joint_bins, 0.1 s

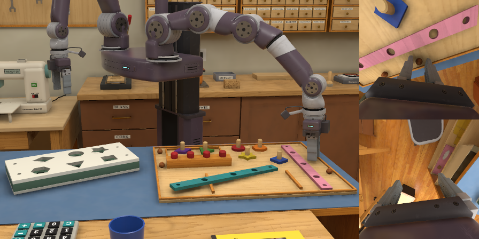R joints -12 15 30 123 0 13 12, 322 -133 167, 0 0 -100, 0 100 0, 94. L joints 115 76 11 47 0 41 0, -174 687 27, -4 6 -100, -91 -42 0, 32. Torso joints 841. Base. Camera 925 1455 501, -57 -77 -27, -80 60 0

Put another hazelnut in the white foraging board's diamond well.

128 128 128 128 128 128 128 255 128 129 128 127 128 129 128 35 128 128 128 128
